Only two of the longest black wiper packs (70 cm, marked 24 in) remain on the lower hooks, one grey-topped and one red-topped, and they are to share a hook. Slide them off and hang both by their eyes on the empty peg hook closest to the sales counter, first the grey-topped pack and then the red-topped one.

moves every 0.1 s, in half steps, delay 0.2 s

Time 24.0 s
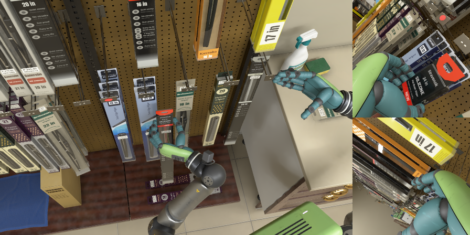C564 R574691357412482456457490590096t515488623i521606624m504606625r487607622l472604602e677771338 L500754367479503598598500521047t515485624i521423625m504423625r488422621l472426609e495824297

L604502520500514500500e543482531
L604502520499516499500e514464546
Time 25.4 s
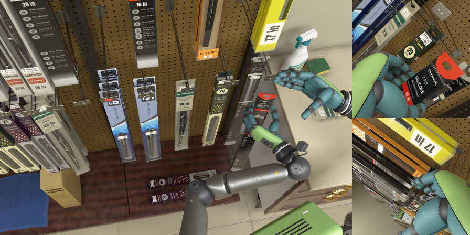C564 R574691357412482456457490590096t515488623i521606624m504606625r487607622l472604602e677771338 L575756382507505600600501493047t516484624i521423625m504423625r488422621l472426609e525798322

hold
hold
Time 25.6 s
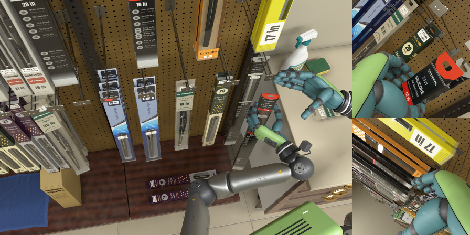C564 R574691357412482456457490590096t515488623i521606624m504606625r487607622l472604602e677771338 L576756382508505600600501492047t516484624i521423625m504423625r488422621l472426609e525798322

L496490514e494484511
L494480527e487468522
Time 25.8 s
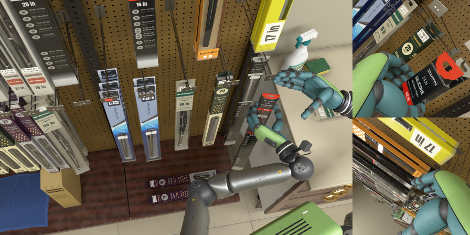C564 R574691357412482456457490590096t515488623i521606624m504606625r487607622l472604602e677771338 L575756382508505600600501492047t516484624i521423625m504423625r488422621l472426609e525798322

L492474534e484458525
L492472536e484456525
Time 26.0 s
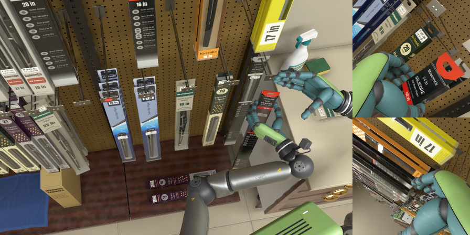C564 R574691357412482456457490590096t515488623i521606624m504606625r487607622l472604602e677771338 L575754385508505600600501492047t516484624i521423625m504423625r488422621l472426609e524794324

L492478534e485460522
L494486529e483464517
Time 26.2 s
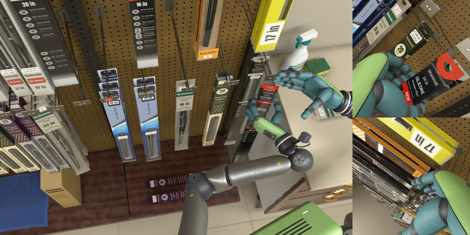C564 R574691357412482456457490590096t515488623i521606624m504606625r487607622l472604602e677771338 L574751389508505600600501492047t515484624i521423625m504423625r488422621l472426609e522789327

L494492524e487472512
L496498522t500490499m501504499r500501501e488480508
